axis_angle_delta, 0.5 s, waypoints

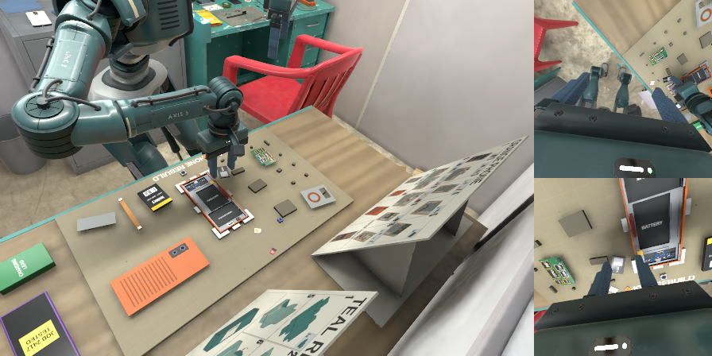R 362 -299 45, 0 1 -100, -60 -80 -1, 42. L 414 -48 273, 0 0 -100, 0 -100 0, 110. Base. Camera 543 -834 614, -9 69 -72, 96 25 12

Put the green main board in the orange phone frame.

right position: 9.5 9.2 -0.3; rotation: 0.03 0.03 -1.00 3.6; gripper: 5.2
left position: 0.0 0.0 0.0
